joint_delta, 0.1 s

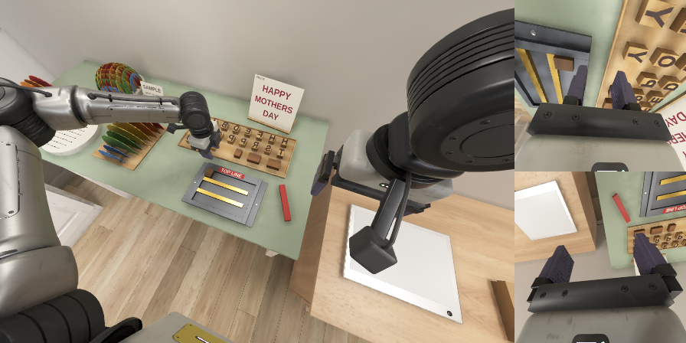R joints 117 31 -85 120 120 -94 91, 360 -79 319, 0 0 -100, 0 100 0, 94. L joints 106 55 -120 110 94 -72 -37, 488 301 73, 0 0 -100, 100 2 0, 39. Torso joints 297. Camera 220 23 568, 44 17 -88, 36 -93 0

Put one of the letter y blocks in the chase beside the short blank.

R500500500501500501500500 L482475514413521496437505
